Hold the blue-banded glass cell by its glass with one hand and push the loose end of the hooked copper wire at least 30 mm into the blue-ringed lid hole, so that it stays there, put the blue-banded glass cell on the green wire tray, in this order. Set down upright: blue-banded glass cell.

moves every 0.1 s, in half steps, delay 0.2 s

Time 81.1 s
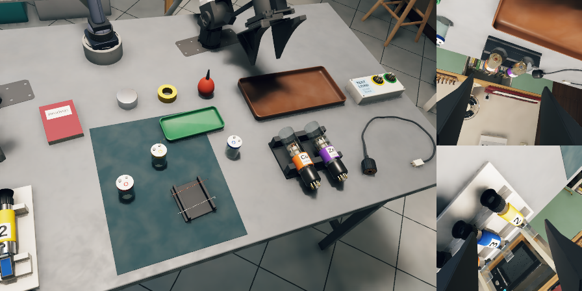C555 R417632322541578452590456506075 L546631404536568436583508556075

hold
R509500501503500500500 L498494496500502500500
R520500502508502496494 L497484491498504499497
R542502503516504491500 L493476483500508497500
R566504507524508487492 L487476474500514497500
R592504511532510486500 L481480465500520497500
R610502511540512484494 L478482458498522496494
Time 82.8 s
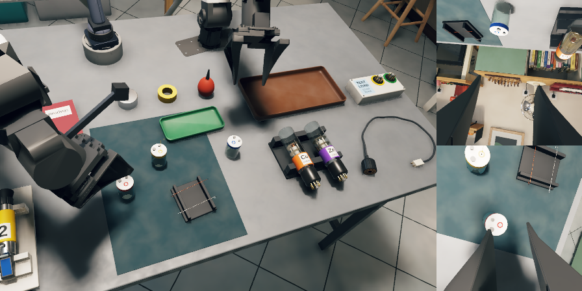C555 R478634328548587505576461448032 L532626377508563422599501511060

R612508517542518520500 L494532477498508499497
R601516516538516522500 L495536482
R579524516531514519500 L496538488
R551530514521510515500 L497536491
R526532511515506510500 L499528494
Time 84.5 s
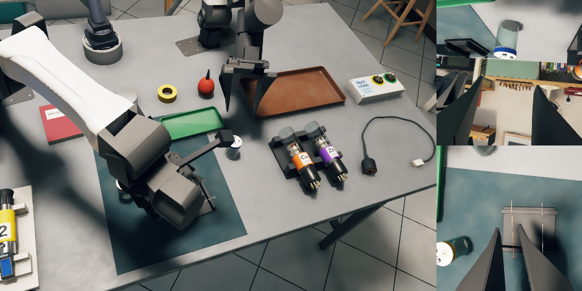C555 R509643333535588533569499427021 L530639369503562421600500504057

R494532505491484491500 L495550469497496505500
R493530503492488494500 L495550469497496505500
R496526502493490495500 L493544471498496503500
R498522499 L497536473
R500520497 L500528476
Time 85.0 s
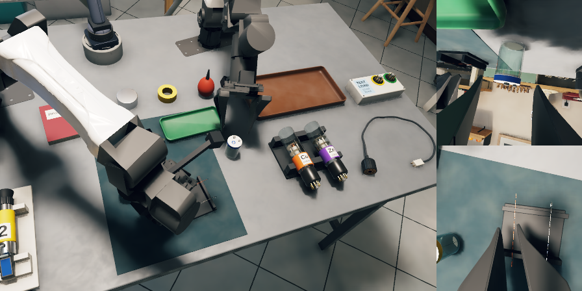C555 R508650334536588532576492435018 L529650362503560420600504507057

R500518497 L502522477
R498518499 L500518478
R498516499 L501512481
R498512499 L500508486
hold
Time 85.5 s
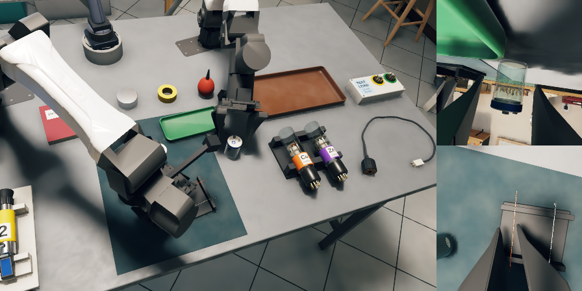C555 R507655334536588531577491436018 L528656357503560420600505507057

hold
R500504497
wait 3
L503498495
hold
R501504496 L502498494
hold
R501504496 L503498495
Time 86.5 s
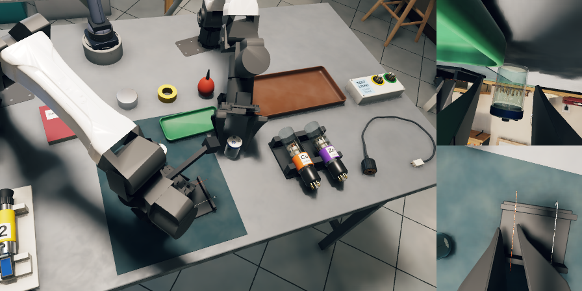C555 R507656334536588531577491436018 L528657356503560420600505507057

hold
hold
L501496496
R500504497
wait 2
R500502497498500499495 L502498497497498500495
hold
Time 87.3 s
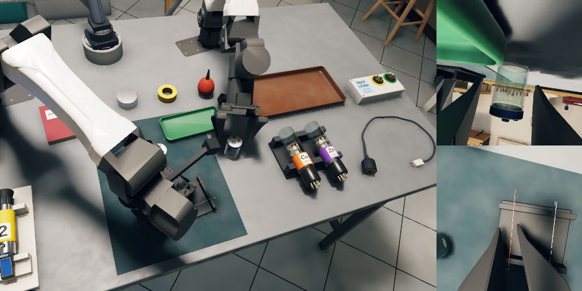C555 R507656334536588531577491436018 L528657356503560420600505507057

R500502497498500499496
L501500498500500500495
R500498497498498499497
L500500497500500500495
R501498498498500499497
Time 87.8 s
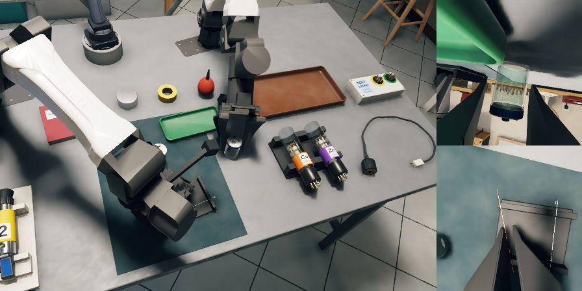C555 R507657334537588531577491436003 L529657355503560420600505507047

L500500500500498500495
hold
L502500501500500500495
L502500501500500500500
L500500500500500500495
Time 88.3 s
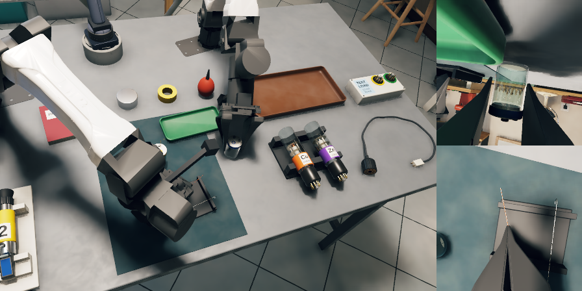C555 R507657334537588531577490437000 L529657355503560420600505508032

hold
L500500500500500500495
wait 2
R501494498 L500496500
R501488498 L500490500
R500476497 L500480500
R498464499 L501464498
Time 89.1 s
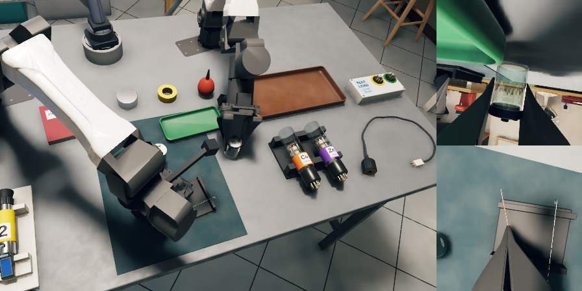C555 R507656334537588531577490437000 L529657355503560420600505508032

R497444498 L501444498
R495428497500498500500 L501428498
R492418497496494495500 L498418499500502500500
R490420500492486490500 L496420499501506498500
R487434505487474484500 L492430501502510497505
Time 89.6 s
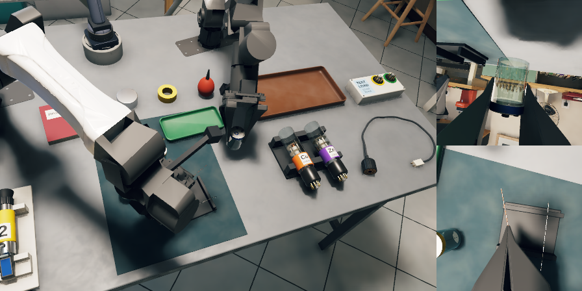C555 R507645333537588531577489437000 L529646355503560420600505508033

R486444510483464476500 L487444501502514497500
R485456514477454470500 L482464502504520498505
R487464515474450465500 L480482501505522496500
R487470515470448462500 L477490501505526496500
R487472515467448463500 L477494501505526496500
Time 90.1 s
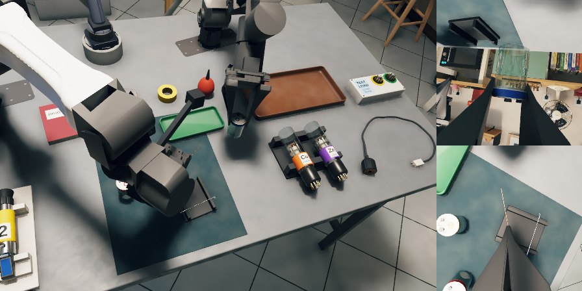C555 R504632335545584530587465466000 L526633356495563422600503496032

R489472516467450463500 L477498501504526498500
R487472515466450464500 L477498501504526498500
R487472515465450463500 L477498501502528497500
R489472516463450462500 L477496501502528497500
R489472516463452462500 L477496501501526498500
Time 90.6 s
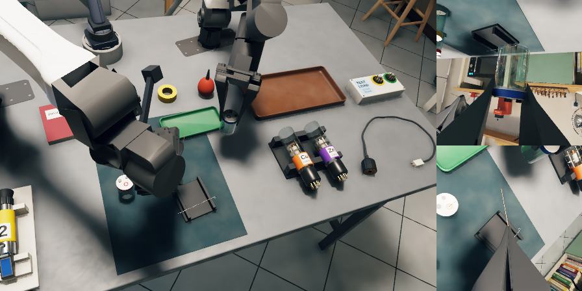C555 R500626339556577529578439513000 L521632356481566427597500476032

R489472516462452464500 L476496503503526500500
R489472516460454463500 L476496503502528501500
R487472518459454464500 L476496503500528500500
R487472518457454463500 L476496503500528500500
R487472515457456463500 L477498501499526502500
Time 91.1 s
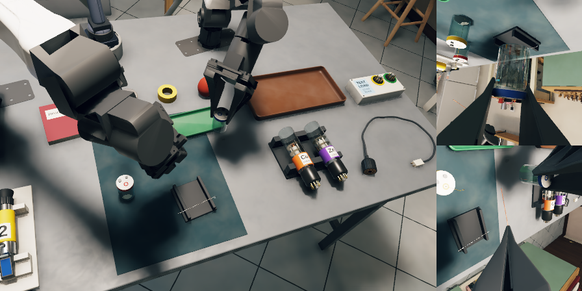C555 R498621342566570529549431554000 L516632357469567433591500458032

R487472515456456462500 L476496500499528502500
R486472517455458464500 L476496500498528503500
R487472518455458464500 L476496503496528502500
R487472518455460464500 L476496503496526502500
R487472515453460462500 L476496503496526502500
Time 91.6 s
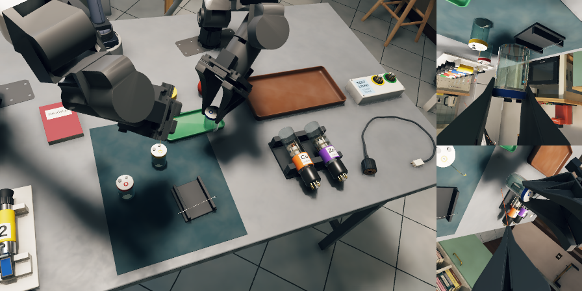C555 R494615345574560530507448585000 L511631357455566440580500440032

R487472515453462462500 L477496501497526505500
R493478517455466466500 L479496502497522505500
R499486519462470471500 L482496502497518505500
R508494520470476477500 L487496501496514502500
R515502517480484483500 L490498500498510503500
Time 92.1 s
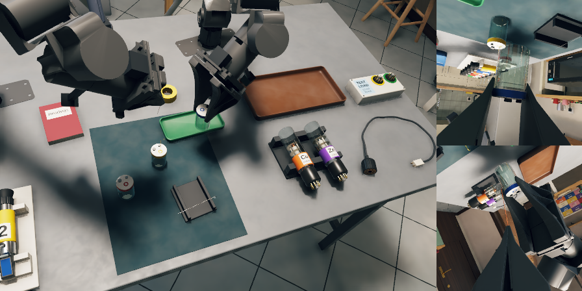C555 R492609349580550533468488594000 L506631358442563449567500425032

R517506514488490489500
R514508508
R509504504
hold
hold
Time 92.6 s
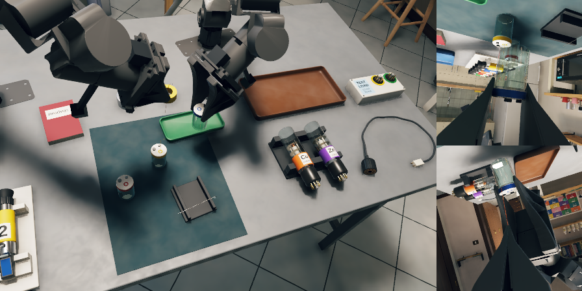C555 R494610352581547535461500592000 L506631358440563450564500423032

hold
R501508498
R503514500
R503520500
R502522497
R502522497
